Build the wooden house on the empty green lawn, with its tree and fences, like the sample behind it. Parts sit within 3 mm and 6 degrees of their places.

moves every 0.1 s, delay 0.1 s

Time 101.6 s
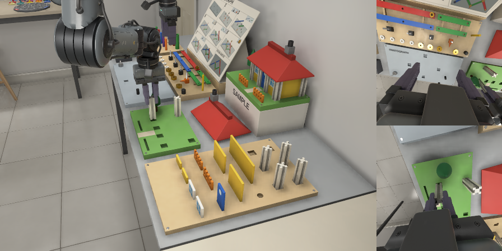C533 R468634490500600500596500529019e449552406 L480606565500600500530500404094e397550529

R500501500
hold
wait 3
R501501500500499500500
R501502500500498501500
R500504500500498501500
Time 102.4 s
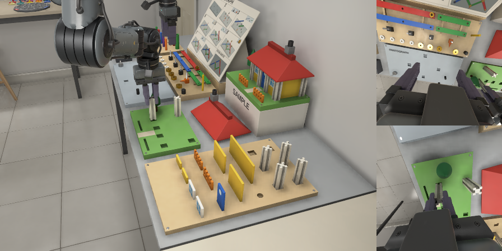C533 R468635490500600500595500530019e449552406 L480606565500600500530500404094e397550529

R499505500
R500505500501502499500
R500506500
R500506500
R501504501500499500500
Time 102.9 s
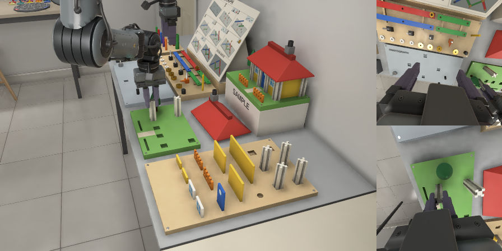C533 R468638489500600500595500530019e447552407 L480606565500600500530500404094e397550529

hold
hold
hold
R500500500500500500512
hold
hold
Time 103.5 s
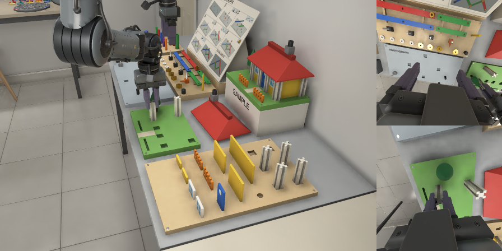C533 R468638490500600500595500531019e447552408 L480606565500600500530500404094e397550529

hold
hold
hold
R500495500
R500488500
